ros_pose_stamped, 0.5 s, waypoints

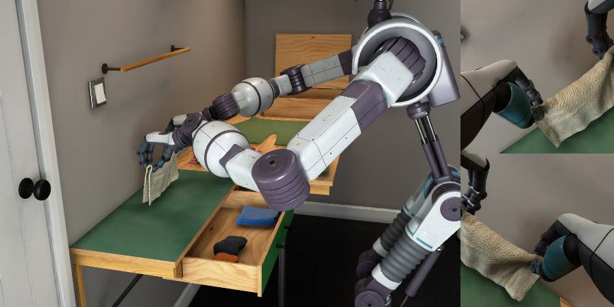R 816 -9 934, 41 6 -91, 90 15 42, 1, tips 22 48 152, 29 71 154, 6 68 154. L 818 188 931, 42 -7 -90, -89 14 -43, 1, tips 21 -47 152, 29 -68 155, 6 -67 153. Base. Camera 105 1658 1491, 27 -91 -31, -96 -28 -2
right_pose: {position: {x: 0.8163, y: -0.0085, z: 0.9342}, orientation: {x: 0.633, y: 0.744, z: 0.161, w: 0.141}}
right_gripper: {position: 0.0007}
right_thumb: {thumb_x: 0.0225, thumb_y: 0.0481, thumb_z: 0.1521}
right_index: {index_x: 0.0293, index_y: 0.0708, index_z: 0.1540}
right_middle: {middle_x: 0.0058, middle_y: 0.0677, middle_z: 0.1545}
left_pose: {position: {x: 0.8179, y: 0.1875, z: 0.9309}, orientation: {x: -0.635, y: 0.741, z: -0.166, w: 0.142}}
left_gripper: {position: 0.0007}
left_thumb: {thumb_x: 0.0214, thumb_y: -0.0467, thumb_z: 0.1525}
left_index: {index_x: 0.0290, index_y: -0.0685, index_z: 0.1547}
left_middle: {middle_x: 0.0056, middle_y: -0.0672, middle_z: 0.1535}
base: {forward: 0.0000, left: 0.0000, turn_left: 0.000}

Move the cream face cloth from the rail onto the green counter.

right_pose: {position: {x: 0.7384, y: -0.0091, z: 0.8466}, orientation: {x: 0.624, y: 0.726, z: 0.221, w: 0.188}}
right_gripper: {position: 0.0000}
right_thumb: {thumb_x: 0.0236, thumb_y: 0.0620, thumb_z: 0.1471}
right_index: {index_x: 0.0291, index_y: 0.0607, index_z: 0.1501}
right_middle: {middle_x: 0.0063, middle_y: 0.0610, middle_z: 0.1514}
left_pose: {position: {x: 0.7389, y: 0.1905, z: 0.8430}, orientation: {x: -0.621, y: 0.727, z: -0.220, w: 0.194}}
left_gripper: {position: 0.0000}
left_thumb: {thumb_x: 0.0228, thumb_y: -0.0623, thumb_z: 0.1469}
left_index: {index_x: 0.0288, index_y: -0.0556, index_z: 0.1498}
left_middle: {middle_x: 0.0059, middle_y: -0.0633, middle_z: 0.1516}
base: {forward: -0.0001, left: 0.0000, turn_left: 0.000}
